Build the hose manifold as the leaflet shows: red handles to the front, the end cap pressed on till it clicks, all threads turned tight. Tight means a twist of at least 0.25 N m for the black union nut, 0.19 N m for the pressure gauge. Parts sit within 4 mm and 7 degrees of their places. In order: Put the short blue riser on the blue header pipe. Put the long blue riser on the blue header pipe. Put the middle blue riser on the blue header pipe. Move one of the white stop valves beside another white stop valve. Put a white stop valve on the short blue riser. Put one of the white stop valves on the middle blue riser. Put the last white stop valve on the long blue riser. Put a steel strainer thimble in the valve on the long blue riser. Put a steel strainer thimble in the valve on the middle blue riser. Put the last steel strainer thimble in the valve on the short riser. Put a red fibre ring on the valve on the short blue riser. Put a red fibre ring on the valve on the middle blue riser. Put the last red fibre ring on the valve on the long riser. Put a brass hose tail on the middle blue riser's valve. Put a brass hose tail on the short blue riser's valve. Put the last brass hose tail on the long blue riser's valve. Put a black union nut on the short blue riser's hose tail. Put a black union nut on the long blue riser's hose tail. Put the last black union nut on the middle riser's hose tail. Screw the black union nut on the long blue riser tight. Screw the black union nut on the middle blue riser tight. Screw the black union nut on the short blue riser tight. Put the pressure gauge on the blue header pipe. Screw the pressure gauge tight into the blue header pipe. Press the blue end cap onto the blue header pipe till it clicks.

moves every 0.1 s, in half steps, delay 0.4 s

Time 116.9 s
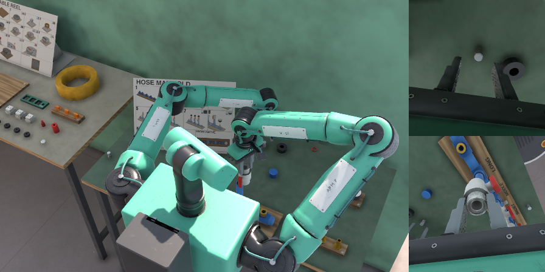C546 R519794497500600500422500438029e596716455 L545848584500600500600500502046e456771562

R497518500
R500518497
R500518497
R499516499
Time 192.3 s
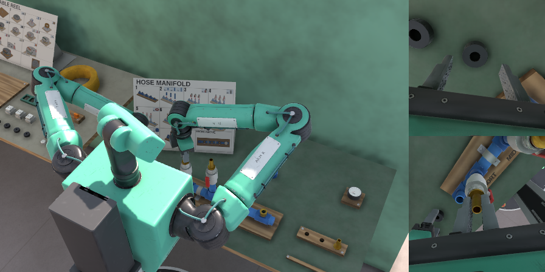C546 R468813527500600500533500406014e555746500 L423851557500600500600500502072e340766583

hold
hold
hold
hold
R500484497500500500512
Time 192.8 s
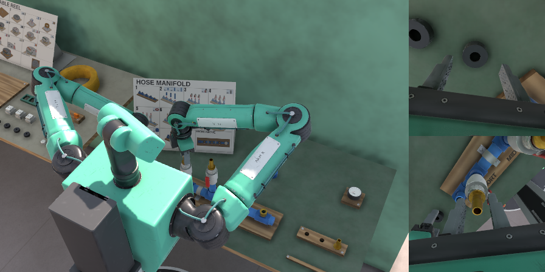C546 R468814527500600500533500406034e555747500 L423851557500600500600500502072e340766583

R500456497
R507428493e507466476
R518410490e514458463
R538416479e530468451
R562434466e550486434
R582462458e565506421
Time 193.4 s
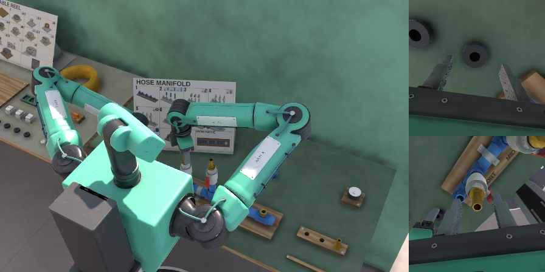C546 R468807527500600500533500406046e555742498 L423851557500600500600500502072e340766583

R592488451e571520413
R594506449e570530408
R596514449
R593516452
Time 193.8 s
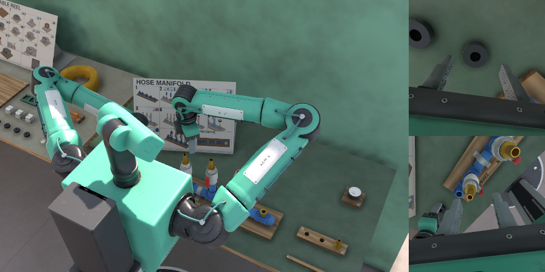C546 R478792522500600500533500406046e565738484 L423851557500600500600500502072e340766583

R593518452
R592518451e547548388
R594518449e536544383
R592516451
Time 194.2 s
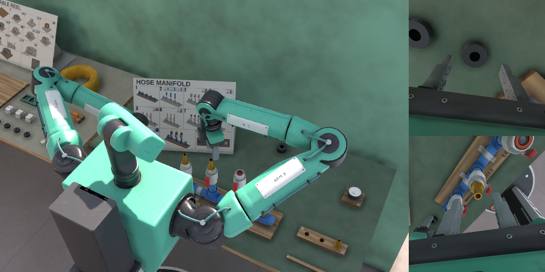C546 R498793512500600500533500406046e579746462 L423851557500600500600500502072e339766583

R593516452
R593518452
R593518452
R593518452
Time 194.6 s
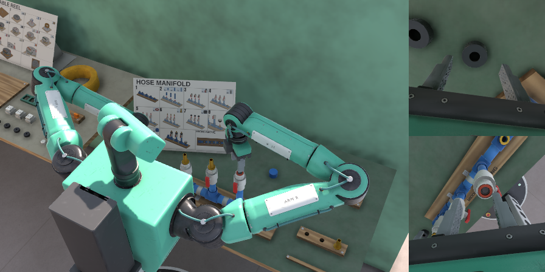C546 R519797501500600500533500406046e587757437 L423851556500600500600500502072e339766583

R593516452
R593516452
R593516452
R595518454
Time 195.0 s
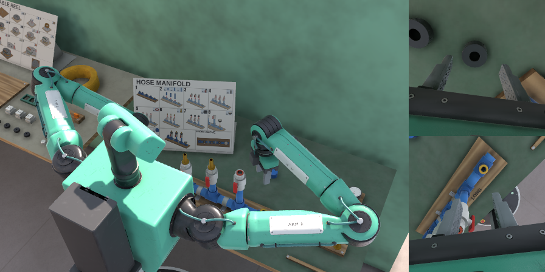C546 R539801491500600500533500406046e588768412 L423851556500600500600500502072e340766583

R592518454
R593518452
R592518454
R591528455
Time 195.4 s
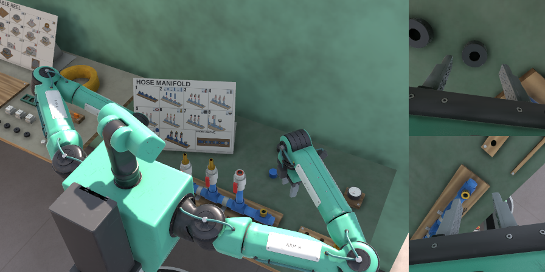C546 R560805480500600500533500406046e582776392 L423851556500600500600500502072e340766583

R585542458e477518463 Le501498501
R574558463
R559576472
R538588482
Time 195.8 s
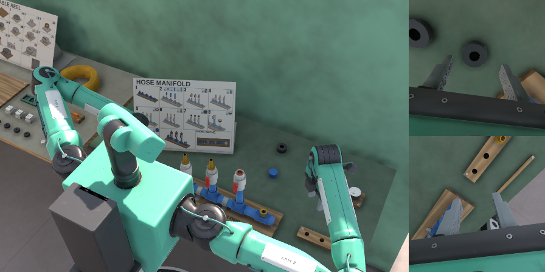C546 R580810470499600500533500406046e576780380 L423851556500600500600500502072e340766583

R518590490
R507584496
R501568499
R500546500
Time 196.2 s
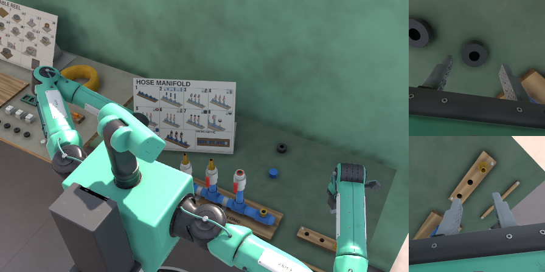C546 R594824463499600500533500405046e571782374 L423851556500600501600500502072e340765583

R499518499
hold
hold
R497498500
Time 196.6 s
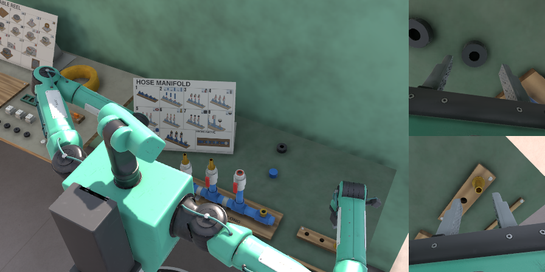C546 R596841462499600499533500406046e571782373 L423851556500600500600500502072e340765583

hold
R497498500
R496498501
hold
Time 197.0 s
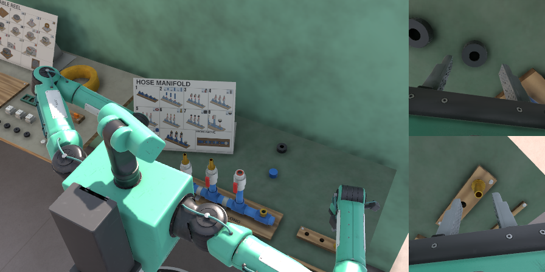C546 R596843462500600500533500406046e571782373 L423851556500600500600500502072e340765583

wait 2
R501520496e500506503
R504542490
R503546492
R499538496
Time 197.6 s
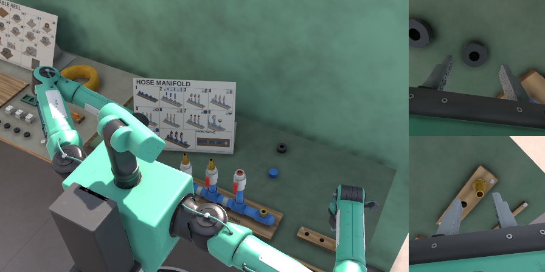C546 R596843462500600500533500406046e571781373 L423851556500600500600500502072e340765583

R499518499
R499504499
hold
R497498500500500500460
